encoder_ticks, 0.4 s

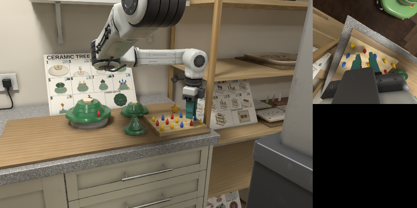R joints -4 65 99 105 -64 -89 47, 560 -326 76, 0 0 -100, -50 87 0, 25. Torso joints 593. Base. Camera -157 291 450, 80 -50 -34, -52 -85 2
2003,2789,3170,3247,1324,1036,2577,25,593,0,0,2048

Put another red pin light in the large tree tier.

1997,2766,3189,3224,1347,1061,2589,25,593,0,0,2048
